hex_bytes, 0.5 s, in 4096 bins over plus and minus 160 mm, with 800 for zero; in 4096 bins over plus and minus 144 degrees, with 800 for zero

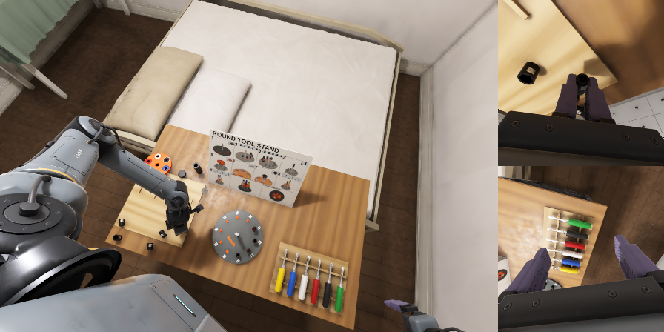R 401 693 -191, 0 100 0, 12 0 -99, 94. L -299 945 90, -27 96 -11, 39 0 -92, 17. Base. Camera 1011, 0 93 36, 100 0 0

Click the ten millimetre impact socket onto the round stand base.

8008008008008008000009C0A216F481792A916FFF800800800
